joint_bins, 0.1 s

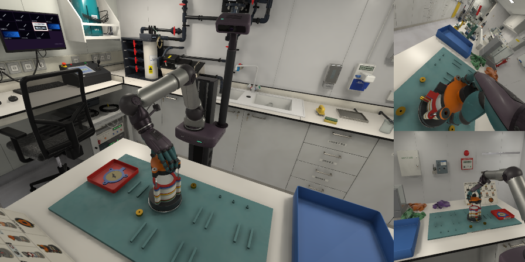R joints -10 39 -15 59 47 86 -94, 612 138 214, -2 1 -100, 4 100 1, 83, tips 15 1 125, 21 99 126, 4 100 126, -13 95 121, -27 96 106. Torso joints 695. Base. Camera 1087 473 661, -81 -35 -47, -43 90 6

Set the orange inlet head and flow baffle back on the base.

128 128 128 130 128 126 127 183 128 128 128 128 128 128 128 128 128 128 128 128 128 128 128 128 128 128 128
